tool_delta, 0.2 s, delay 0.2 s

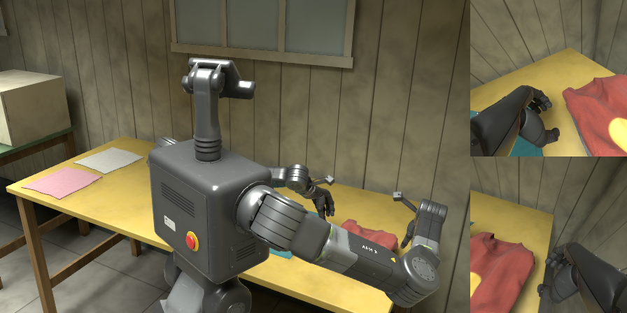R 534 808 1193, -26 94 23, 66 -1 75, 44, tips 15 17 124, 21 76 126, 4 77 125, -13 77 121, -27 79 109. L 311 814 1356, 28 95 -16, -51 1 -86, 44, tips 14 -17 124, 21 -77 125, 4 -77 125, -13 -76 121, -28 -79 110. Base. Camera 905, -1 39 92, 100 2 0

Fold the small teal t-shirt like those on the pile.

R514470472504488492501t500499500i500500500l500500500 L495523464499486500501t500500500i500500500m500500500l500500500
